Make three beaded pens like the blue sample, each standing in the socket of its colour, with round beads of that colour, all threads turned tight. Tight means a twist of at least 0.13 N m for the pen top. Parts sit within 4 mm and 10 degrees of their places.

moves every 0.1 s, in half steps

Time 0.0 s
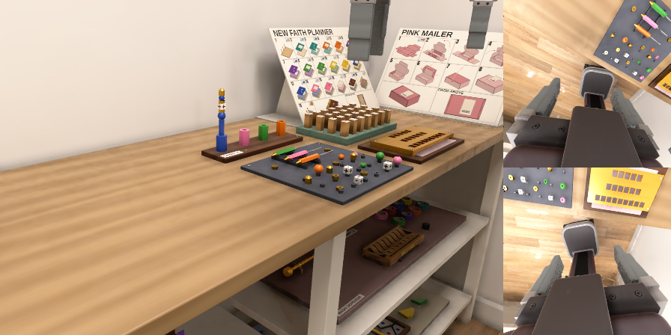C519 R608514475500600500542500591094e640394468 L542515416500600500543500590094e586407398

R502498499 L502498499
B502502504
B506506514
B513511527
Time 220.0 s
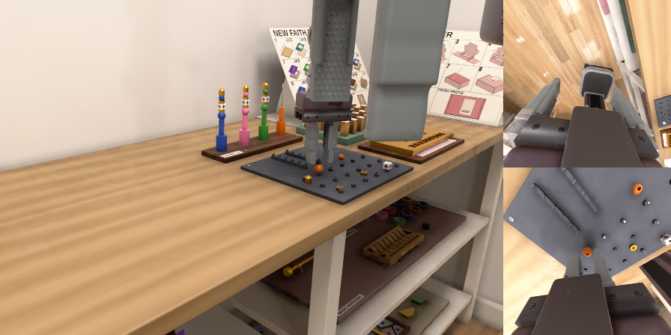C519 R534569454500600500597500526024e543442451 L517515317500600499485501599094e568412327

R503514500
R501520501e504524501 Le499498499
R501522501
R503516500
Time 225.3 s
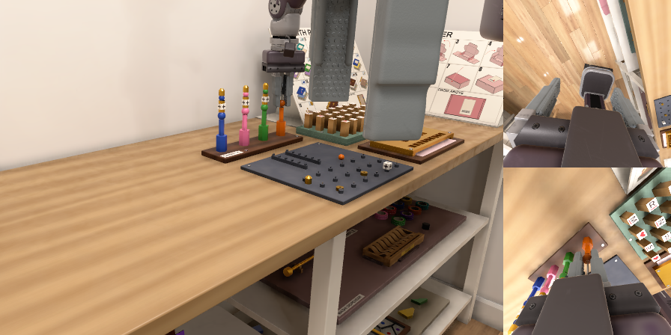C519 R519556526500600500597500526016e553452487 L517515317500600499485501599094e568412326

R503496497
hold
R501498499
hold
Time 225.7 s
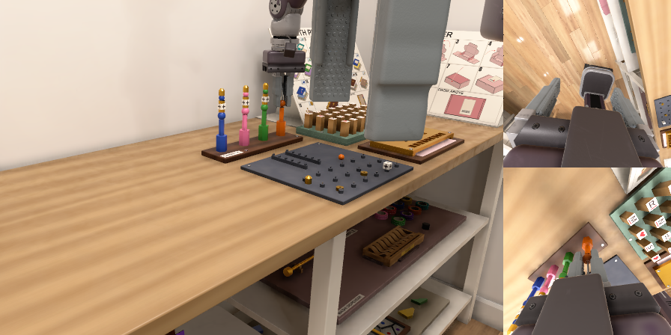C519 R519556526500600500597500526016e553452487 L517515317500600499485501599094e568412326

R501498499500500500508
hold
hold
hold
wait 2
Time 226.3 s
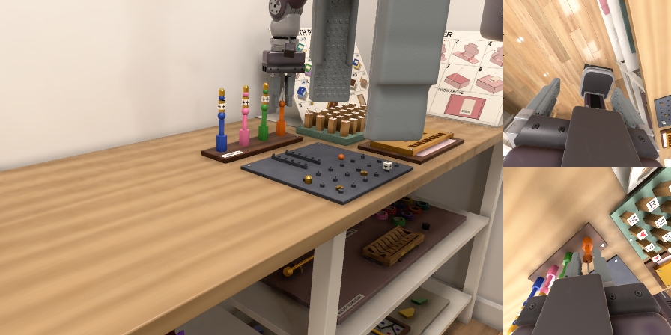C519 R519556526500600500597500526024e553452487 L517515317500600499485501599094e568412326

R508494483
R512494465500500500496
R517494443
R520498424500504500500
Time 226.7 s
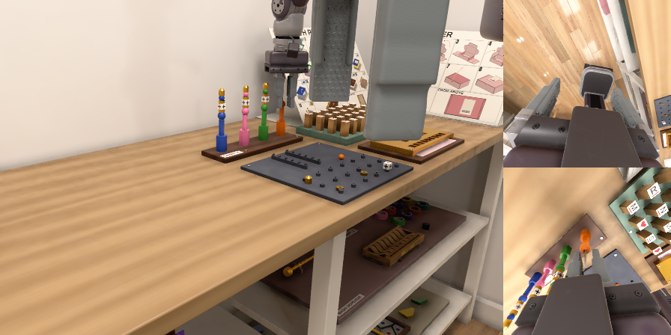C519 R521556519500600500597500526020e553446484 L517515317500600499485501599094e568412326

R524504411500506500500
R526510405499508501500
R525514404499510501500
R526516402499510499500
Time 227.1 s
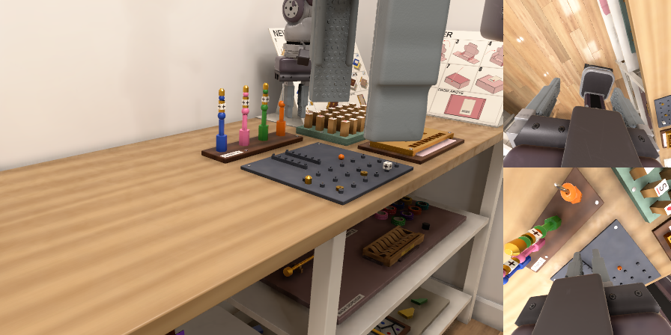C519 R526558499500600500598500520020e552439476 L517515317500600499485501599094e568412327

R526514402499510499500
R526514402500510500500
R525514404500508500500
R525514404499508501500
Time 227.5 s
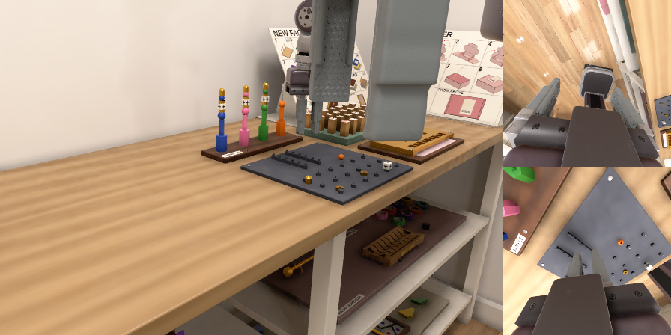C519 R531562478500600501599500513020e548437467 L517515317500600499485501599094e568412327

R525516404497510500500
R525516404499510499500
R525514404500510500500
R525514404500510500500
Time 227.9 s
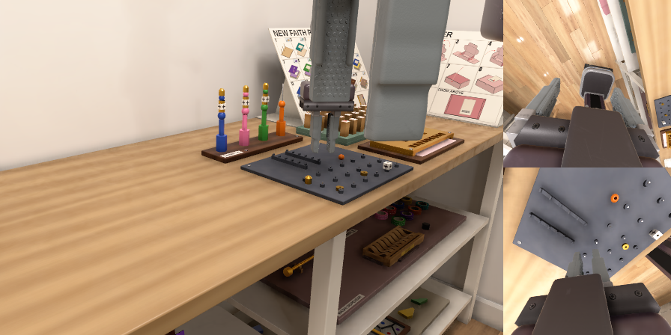C519 R537565457500600500600500506020e543438455 L517515317500600499485501599094e568412327

R521514411500508500500
R519512420499508501500
R515508438499506501500
R509504460499504501500
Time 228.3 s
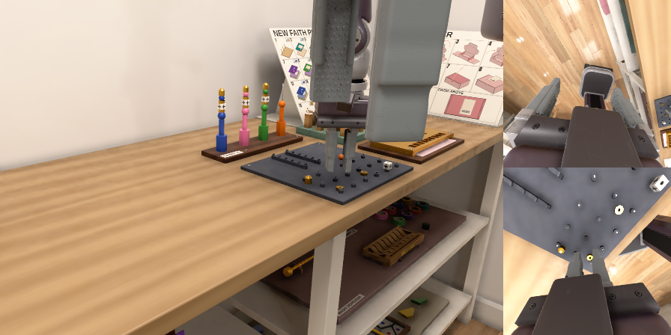C519 R541568440500600501600500500020e544441440 L517515316500600499485501599094e568412327

R506502481
R501500496
hold
hold
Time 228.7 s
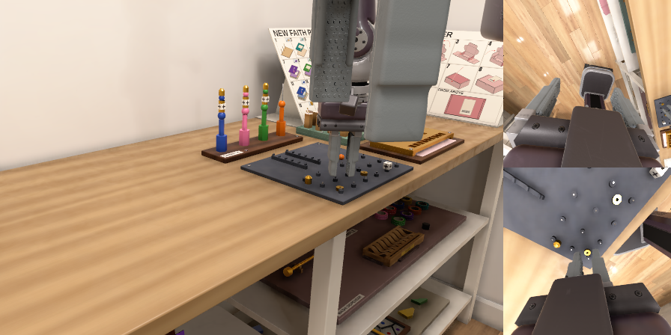C519 R541569438500600500600500499020e544441438 L517515317500600499485501599094e568412327

R500508500
R500520500
R501524501
R501522501
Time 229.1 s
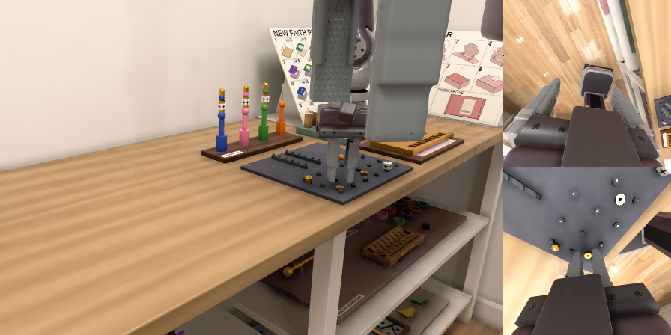C519 R541572438500600500600500499020e542445438 L517515317500600500485500599094e568412327

R500518500
R503516500
hold
R503502500
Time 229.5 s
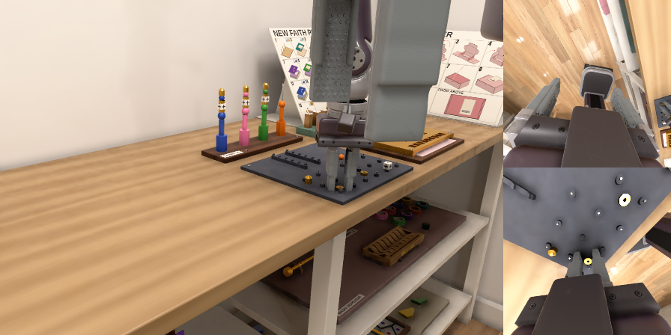C519 R541576438500600500600500499020e542448438 L517515317500600499485501599094e568412327

hold
hold
R500498500500500500490
hold
hold
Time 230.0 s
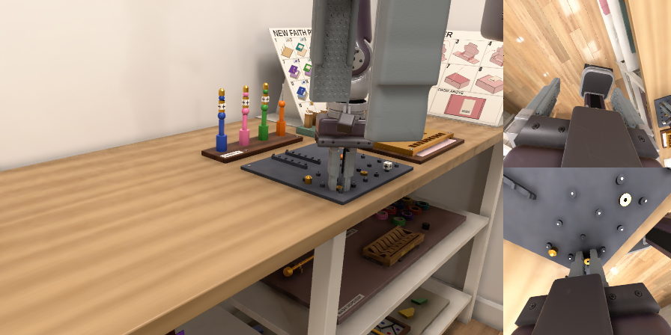C519 R541576438500600500600500499013e542448438 L517515317500600499485501599094e568412327

hold
hold
R503498500500500500497
R503498500500500500506
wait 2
R501482499
R500462503
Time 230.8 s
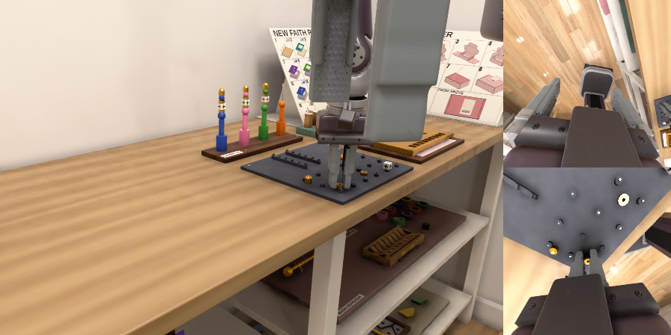C519 R541573438500600500600500499013e542447438 L517515317500600499485501599094e568412327

R498446520
R495440544
R489446568500498500500
R486458587500496500500
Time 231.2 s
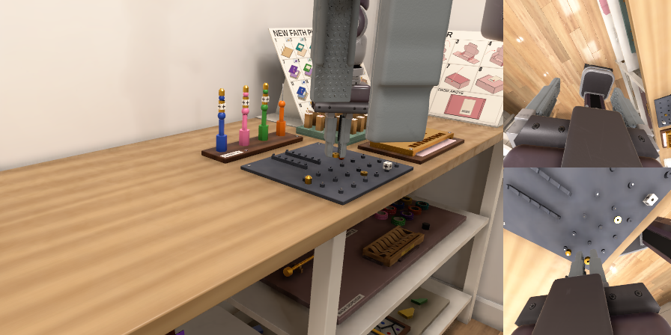C519 R539562449499600500600501500013e546436445 L517515316500600500485500599094e568412327

R484466596499496499500
R484468599499496499500
R484466599500496500500
R486466598503496500500
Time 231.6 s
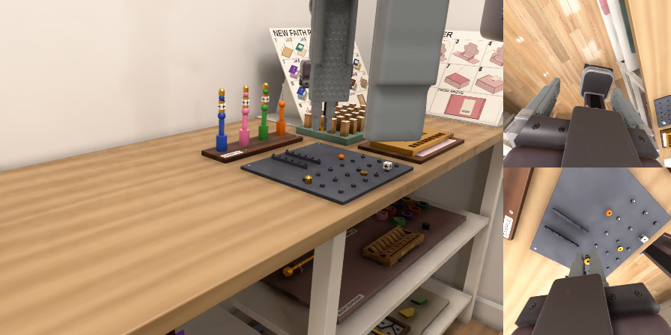C519 R535555470500600499600500503013e551430459 L517515317500600500485500599094e568412327

R486466598503496500500
R485466597500496500500
R484466599500496500500
R485466597501496499500
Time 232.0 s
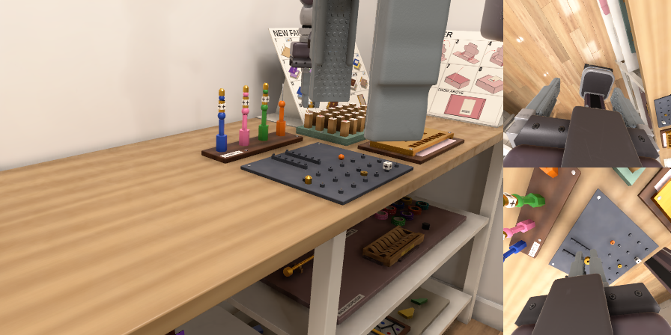C519 R532548491500600499600500506013e556428469 L517515317500600500485501599094e568412327

R485466597503496500500
R484464596503496500500
R482466594501496501500
R479468592501496501500
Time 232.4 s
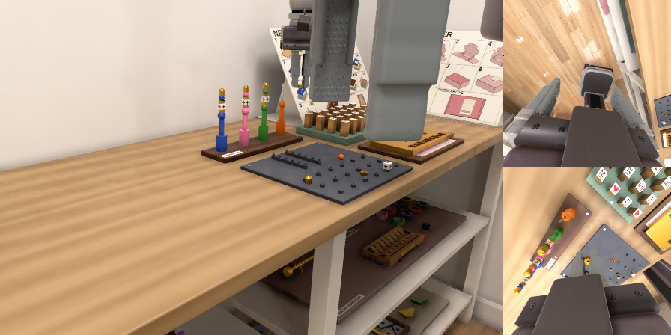C519 R527541512500600499600500509013e558430478 L517515317500600499485501599094e568412327

R469470585
R461474573501498499500
R464484551
R472490531
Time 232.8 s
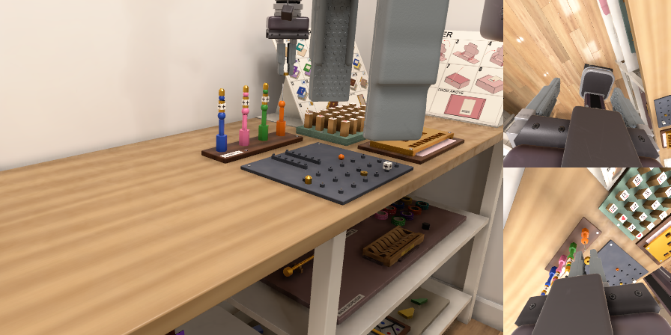C519 R520537526501600499599499511013e556437484 L517515317500600499485501599094e568412326

R486494512
hold
hold
hold
